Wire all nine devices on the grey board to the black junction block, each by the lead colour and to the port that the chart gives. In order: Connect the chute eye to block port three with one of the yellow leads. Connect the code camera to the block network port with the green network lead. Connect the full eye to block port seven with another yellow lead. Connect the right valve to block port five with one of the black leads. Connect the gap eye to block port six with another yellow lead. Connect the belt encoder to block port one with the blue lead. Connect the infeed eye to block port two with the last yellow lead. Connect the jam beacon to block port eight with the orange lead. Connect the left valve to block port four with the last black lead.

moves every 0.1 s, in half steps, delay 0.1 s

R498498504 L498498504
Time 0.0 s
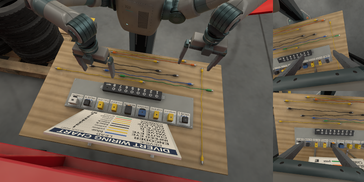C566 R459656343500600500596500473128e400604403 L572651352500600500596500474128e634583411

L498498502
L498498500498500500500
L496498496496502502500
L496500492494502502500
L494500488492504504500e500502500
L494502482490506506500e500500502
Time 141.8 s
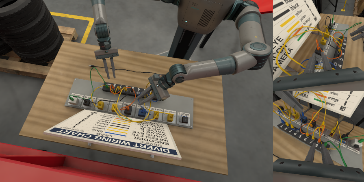C566 R467702363515574435403500478024e450643492 L510692322437574476465500594024e635629354

R480466566532472510500 L614428569512512466500
R472482564542462516500 L608462581514516456500
R464500558548456522500e512456432 L596502589516518448500
R458512550552454526500e516454414 L582528588516518444500
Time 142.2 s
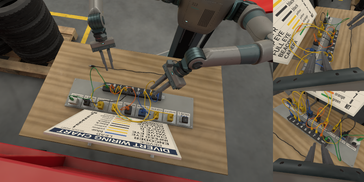C566 R464695372518583447406500467024e450640493 L526679330447583482469500595024e647617355

R454518546550454530500 L574542584514520444500
R452520544548454532500 L570546582514520442500
R450520544546454536500 L570546582512520442500
R450518542544454540500 L570546582510518442500e424498526
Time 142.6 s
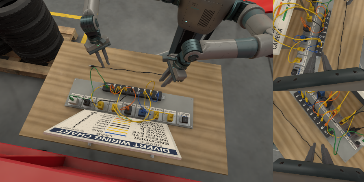C566 R456698382514597480420499440024e453633480 L541685345477597495480500598024e642613358

R446516542542454544500 L570546580508518442500e424500528
R446512540538454546500 L570544576506518442500
R444510538534454548500 L570542574504518442500
R444510534530454550500 L568542574504518442500
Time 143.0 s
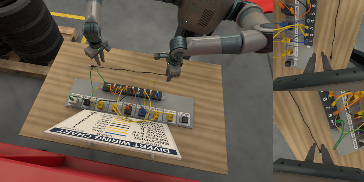C566 R447701388493600505439500421024e456629470 L552693358509600501491500600024e630613362

R442510532528454552500 L568542572502518442500
R444510530524454552500 L568542570500518442500
R446516526520456552500e496514502 L564546566498516446500
R450528524516458550500e490528508 L560552562498516448500
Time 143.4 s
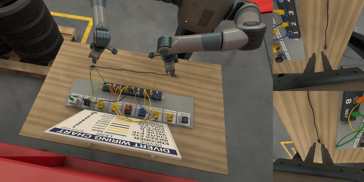C566 R437703394462591515462499408024e457628468 L563700370541591499501500600024e618616367

R460550518512466544500e488544504 L548566550498512456500
R472566512508474536500e488558496 L538576538498510464500
R482568506504482526500e490558494 L526574526498508474500
R488556504502488518500 L518558516498506482500
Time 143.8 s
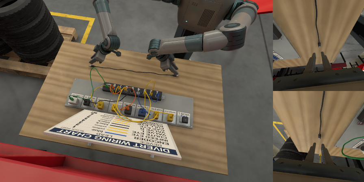C566 R429711397437577511483500402024e455633469 L571710379564577494509500600024e606624372

R494534504502492512500 L512536510498504490500
R500516504 L508518506
L506506504500500498500
hold
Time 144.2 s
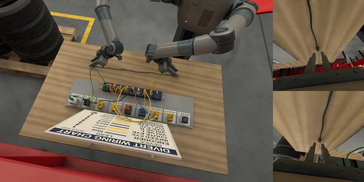C566 R427719397430571508488500401024e454639468 L573718381570571492512500599024e601630374

hold
hold
hold
R502508500 L502508500
R500518498500498500500 L500520500
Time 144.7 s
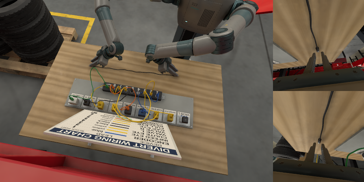C566 R428719397430571508488500401024e454639468 L573719381570571492512500599024e600631374

R500528498500496500500 L500530500498502500500
R500530498e498526494 L500532498
R502524500e496528500 L500526500
R502516500e496530500 L502520500
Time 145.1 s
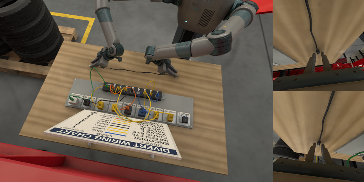C566 R427723397430571507490500401024e454641468 L573723381570570491512500599024e599634374

R502508500
hold
hold
R502500500500500500476 L502500500500500502476
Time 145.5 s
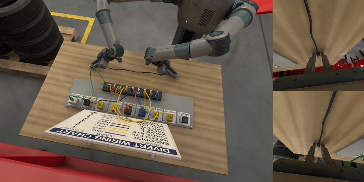C566 R427725397430571507490500400024e454645468 L573725381570571491513500599024e599635374

hold
hold
L502500500500500500500
hold
hold
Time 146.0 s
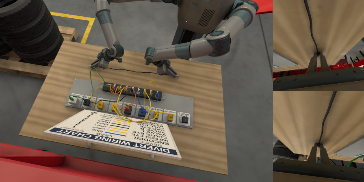C566 R427725397430571507490500400013e454645468 L573725381570571491513500599013e599635374

R506486500498500496500 L498484500500500504500
R510468500498500492500 L494466500502500508500
R518438500498502486500 L490438500502498514500e522450496
R528414498498506480500 L490418498502494520500e536432492
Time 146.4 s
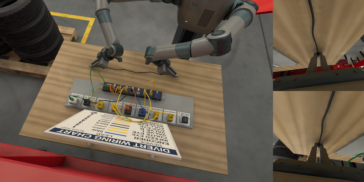C566 R428723396431573507490500400013e453644469 L572723381568573491513500599013e600634373

R542402490496522472500 L496404484502484528500
R552396482492536466500 L500398468502472536500
R562396472490550460500 L508396454502462542500
R568394466486556458500 L510398444500456546500
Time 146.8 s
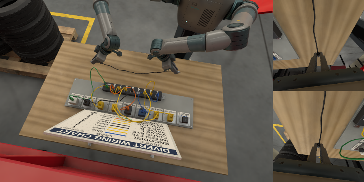C566 R434708395445583512477499403013e454638469 L571707378556583498503501600013e609621370

R576398462482558456500 L512400438496454546500
R582406458478558458500e522464460 L512408430492454548500
R596426449474556458500e520474464 L510426416488456548500
R610446437470554458500e516484468 L511446400486456550500
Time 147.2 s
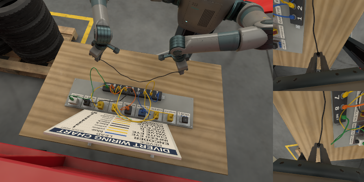C566 R446691388473595517446499416013e458631463 L572691367531595507477500597013e632609363

R622462425464554460500e510496476 L511462388482458550500
R626468421462554462500 L509470380478458548500
R628470419458554466500 L511470378474458548500e608492491
R626470419456554468500 L511468376472458546500e600494495
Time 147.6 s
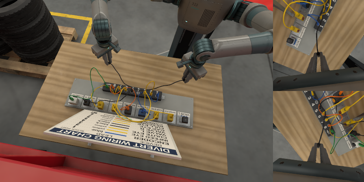C566 R466685376498600502423499437013e460629459 L573685348502600501453500588013e653605360

R624472417452554472500 L513470374468460546500e594496499
R620480415448552474500 L513478372466460544500
R618510413442544476500 L513502372460466546500
R612542415438534478500 L513528374456472546500
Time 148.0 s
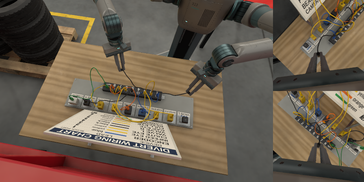C566 R486681362510596474407499463013e459630460 L575681327479596481434500575013e670604359

R604566423438526480500e480562520 L513548384454480546500
R594576431440520484500 L511558396454484542500e552544484
R580578444448514486500 L508562418462488536500e536548482
R562578460460508490500 L506566444472492526500
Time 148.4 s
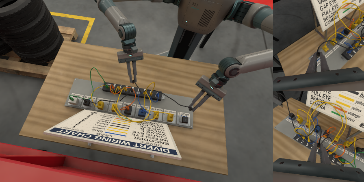C566 R502691348512581442402500480013e456638463 L576688307461580454424500566013e682609357

R542570478474504494500 L502564468482496516500
R522556490 L502552484
R510536498 L502536494
R504520502 L502518500
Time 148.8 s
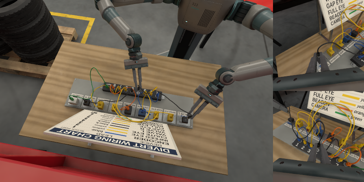C566 R508702344513571431402501482013e455648463 L577699301455571446423500564013e685618354

L502508504
hold
hold
hold
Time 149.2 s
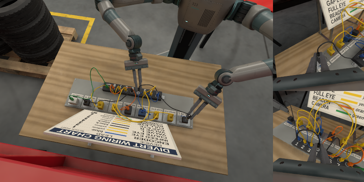C566 R509704344513571430402501482013e455650463 L577700301455571445423500564013e685621353

hold
hold
R500498502
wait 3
R500516502 L502514500
R498530502498500502500 L502528500e492520492
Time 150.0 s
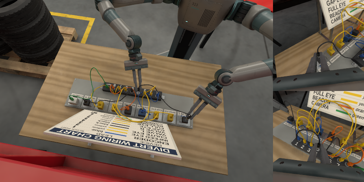C566 R508705344513571430402500482013e455650463 L577701301455571445423500564013e685621353

R498538500 L502536500e490526490
R500532500 L502532500e492522492
R502526502 L502526500e494522492
R504524502 L502524502e494522492
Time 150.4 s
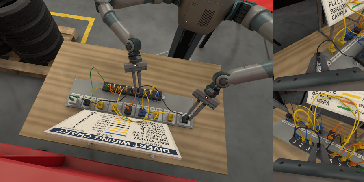C566 R508711344512570430402500482013e455653463 L577706301455571445423500564013e684624352

R502524502 L502526502e494522492
R500530502 L502530502e492524492
R500536500 L502538502e492526492
R500542500 L502542502e490526492
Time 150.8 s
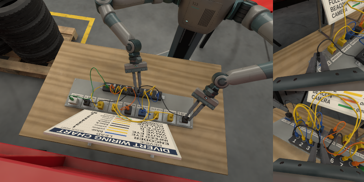C566 R508713344512569428402499482013e455655463 L577708301454569444423500564013e684626351

L502542500e490520494
R500534500
hold
hold
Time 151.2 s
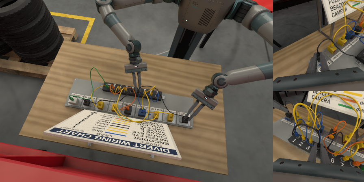C566 R508714344513568427402499482013e454656463 L577709301453568443423500564013e684629351

hold
R500520500 L502520500
R500508500 L502508500
R500500502 L502500500
R500494502 L502494500
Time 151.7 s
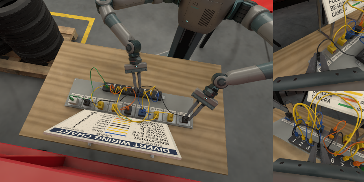C566 R508714344513569428402500482013e454656463 L577709301454569444423500564013e684628351

R500492502 L502492500
R500492502502500500500
L502492500498500500500
hold
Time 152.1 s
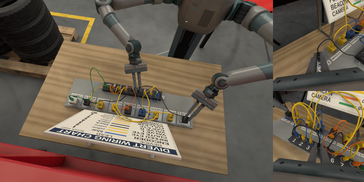C566 R508714344513571430402500482013e455655463 L577709301455571446423500564013e684626351

hold
hold
R500512502e502504494 L502512500e494510496
R500530500e502514492 L502530500e490524492
R500536500 L502538500
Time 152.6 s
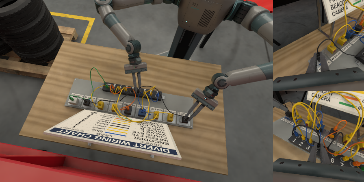C566 R508714344513570430402500482013e455655463 L577709301455571445423500564013e684626351

hold
R500520500 L502522500
R500504502 L502504500
R500500502 L502500500
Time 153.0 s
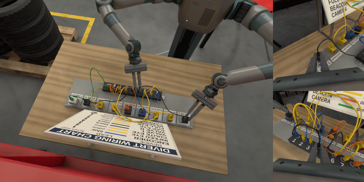C566 R508714344513568428402500482013e454656463 L577709301453568443423500564013e685629351

R500498502506500502511 L502498500504500496511
hold
hold
L502494504
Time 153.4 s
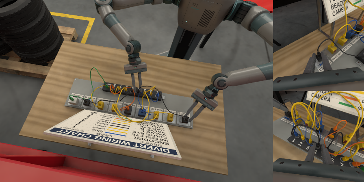C566 R508714343513570430402500482024e455655463 L577710300455570445423500564024e684627351

hold
R502498502
hold
hold
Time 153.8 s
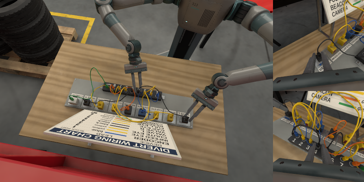C566 R508713344513570430402499482024e455654463 L577709301455570445423500564024e684627351

hold
hold
L500498502
L500500502
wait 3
R500488512 L508488510
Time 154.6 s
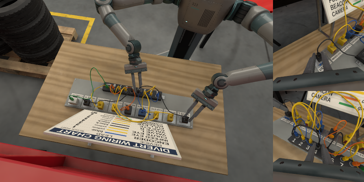C566 R508714344513570430402500482024e455655463 L577709301455570445423500564024e684627351

R498476524 L516476520e512478508
R494456542 L526458532
R492440558 L534446542
R490424572e484466566 L540440548
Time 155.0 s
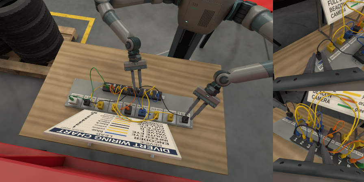C566 R507710348513570430402499482024e454653466 L579705304455570445423500564024e686624352

R488418582e484460578 L542436552502500500500
R488420580502500500500e488464572 L542436558504500498500
R490432572506500500500 L540436568506500496500
R494454550512500502500 L534438584510500492500e524436536
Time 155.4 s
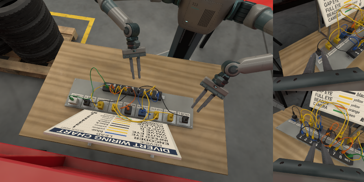C566 R505697361512570430402499482024e451647478 L586695313455571446423500564024e694617357

R496478530518500502500 L529440598514500488500e512430538
R498494514522500504500 L525442610516500486500e502424542
R500500508524500504500 L523442616518500484500e498424542
R500502506524500506500 L523442620518500484500e496426544
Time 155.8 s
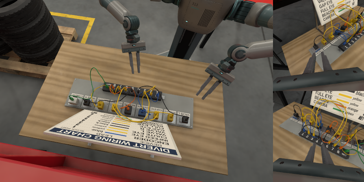C566 R504693366511577437402500482024e451644481 L591685328459577451423500564024e698606363

R502502508524500504500 L523442618520500484500e494430544
R500502508520500504500 L521450602518500486500e496442538
R502500506516500504500 L518460580514500490500
R502500504510500502500 L512476550508500492500
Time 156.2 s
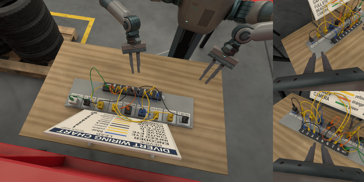C566 R504693367510585448402500482024e452640475 L594676346466584459423500564024e698594371

hold
L502496508502500498500
hold
hold
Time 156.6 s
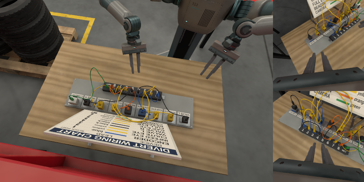C566 R504694367509586451402500482024e453639473 L595674351468586461423500564024e698591373

hold
hold
hold
hold
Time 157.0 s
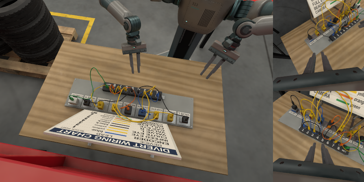C566 R504694367509586450402500482024e453639473 L595674351468586461423500564024e698591373

hold
hold
hold
hold
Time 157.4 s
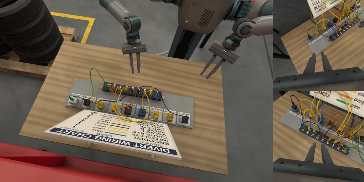C566 R504694367509586450402500482024e453639473 L595674351468586461423500564024e698591373

done
